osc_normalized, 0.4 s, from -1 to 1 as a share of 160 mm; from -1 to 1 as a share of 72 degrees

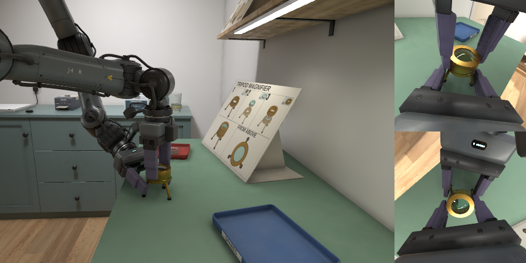R 352 -101 69, 0 0 -100, 63 78 0, 59. L 347 -90 28, 44 -82 -37, -88 -47 0, 65. Base. Camera 218 -729 317, 34 91 -23, 94 -34 2

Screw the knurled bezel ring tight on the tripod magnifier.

[-0.001, -0.001, -0.001, 0.002, -0.001, -0.186, 0.00, 0.000, 0.000, 0.000, 0.000, 0.000, 0.000, -0.14, 0.000, 0.000, 0.000]
